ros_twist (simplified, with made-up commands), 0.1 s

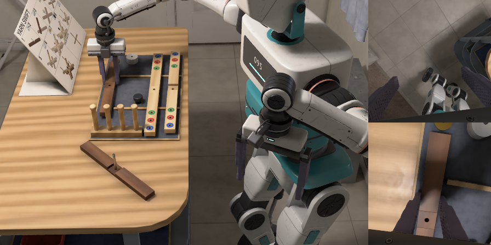R 462 -536 27, 1 3 -100, -93 36 0, 35. L 310 391 321, 0 0 -100, 67 -74 0, 128. Base. Camera 789 1193 1287, -25 -72 -65, -94 35 -3

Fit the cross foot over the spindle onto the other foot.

right_twist: {linear: {x: 0.002, y: 0.004, z: 0.085}, angular: {x: 0.00, y: 0.00, z: 0.00}}
right_gripper: {position: 0.025}
left_twist: {linear: {x: 0.000, y: 0.000, z: 0.000}, angular: {x: 0.00, y: 0.00, z: 0.00}}
left_gripper: {position: 0.128}
cmd_vel: {linear: {x: 0.000, y: 0.000}, angular: {z: 0.00}}
